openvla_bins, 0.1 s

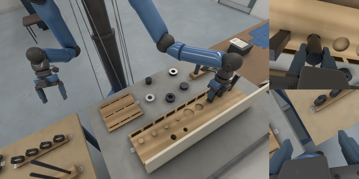R -410 47 724, 17 91 38, -98 18 0, 94. L 414 26 742, 11 61 79, -87 44 -22, 32. Base. Camera 760, -11 -61 -79

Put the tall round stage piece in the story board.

128 128 128 128 128 128 255 128 128 128 128 128 128 0 128 128 128
